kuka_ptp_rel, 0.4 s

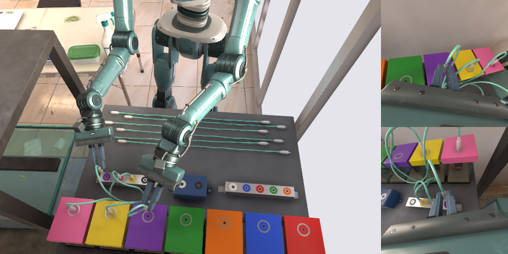R joints 30 -9 -1 65 19 -47 -34, 672 -81 113, 72 38 -58, 47 -88 2, 10. L joints 50 4 -23 53 12 -46 9, 755 140 200, 80 -12 -59, -16 -99 -2, 10. Torso joints 482. Base. Camera 896 310 881, -50 -17 -85, -32 95 -1

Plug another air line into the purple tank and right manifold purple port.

R: PTP_REL {A1 -0.31, A2 0.37, A3 -0.03, A4 -4.50, A5 2.58, A6 4.81, A7 -2.12}
R: GRIP(0.4)
L: PTP_REL {A1 0.25, A2 -1.07, A3 0.07, A4 -4.96, A5 -1.04, A6 4.81, A7 0.71}
L: GRIP(0.4)
